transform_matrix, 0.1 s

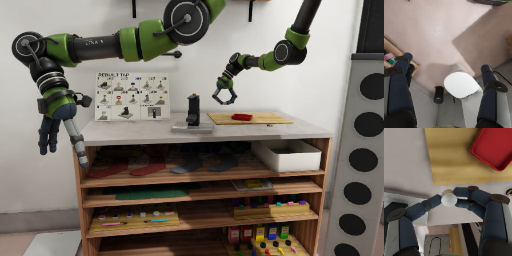R 565 -388 109, -2 -2 -100, -71 -71 3, 19, tips 0 -18 129, 12 17 130, -12 18 130. L 442 593 129, 0 0 -100, -100 0 0, 126, tips 0 75 145, 12 -74 147, -12 -74 147. Base. Camera -142 906 344, 56 -79 -24, -81 -58 1
right matrix: 0.705 -0.709 -0.015 0.565 -0.709 -0.705 -0.022 -0.388 0.005 0.026 -1.000 0.109; gripper: 0.019; thumb: 0.000 -0.018 0.129; index: 0.012 0.017 0.130; middle: -0.012 0.018 0.130
left matrix: 0.000 -1.000 -0.002 0.442 -1.000 0.000 -0.001 0.593 0.001 0.002 -1.000 0.129; gripper: 0.126; thumb: 0.000 0.075 0.145; index: 0.012 -0.074 0.147; middle: -0.012 -0.074 0.147
base: 0.000 0.000 0.000

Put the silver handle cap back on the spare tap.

right matrix: 0.706 -0.708 -0.030 0.582 -0.709 -0.705 -0.036 -0.340 0.004 0.047 -0.999 0.155; gripper: 0.003; thumb: 0.000 -0.014 0.127; index: 0.012 0.014 0.129; middle: -0.012 0.015 0.129
left matrix: 0.000 -1.000 -0.002 0.443 -1.000 0.000 -0.002 0.593 0.002 0.002 -1.000 0.129
